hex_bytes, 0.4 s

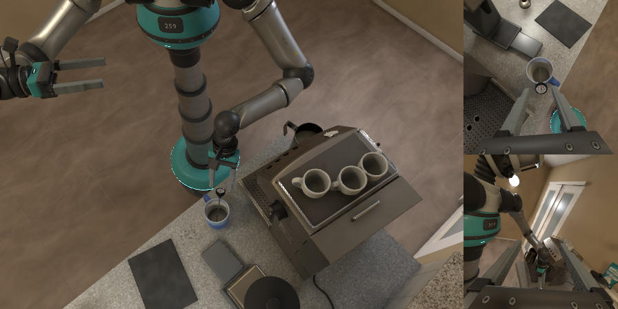R -301 634 500, 98 7 19, 20 -33 -92, 80. L -45 1011 374, -10 91 -40, -97 1 25, 46. Camera 1165, -1 90 43, 100 1 0

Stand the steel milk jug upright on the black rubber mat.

8008008008008008000005EA75153391158793C83A
